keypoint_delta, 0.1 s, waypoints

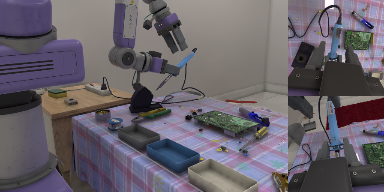R 100 142 934, 77 30 57, 59 0 -81, 35. L 129 65 973, 44 90 1, 46 -22 -86, 50. Camera 317, -1 25 97, 100 4 0

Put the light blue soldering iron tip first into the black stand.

R500500500506499491493499508 L501499500499502501498501500
